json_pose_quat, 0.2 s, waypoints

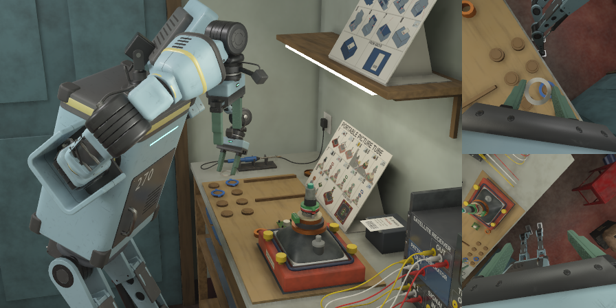R 403 -182 526, 0 0 -100, 0 -100 0, 110. L 115 553 119, -11 -47 -87, -98 22 1, 51. Base. Camera 844 -1352 926, -33 88 -34, 94 34 -2
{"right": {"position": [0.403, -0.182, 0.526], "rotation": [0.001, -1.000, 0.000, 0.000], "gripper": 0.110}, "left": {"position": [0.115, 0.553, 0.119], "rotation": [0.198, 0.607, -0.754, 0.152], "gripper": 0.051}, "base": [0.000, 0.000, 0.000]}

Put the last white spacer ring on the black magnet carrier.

{"left": {"position": [0.152, 0.519, 0.142], "rotation": [0.199, 0.606, -0.754, 0.157], "gripper": 0.041}}
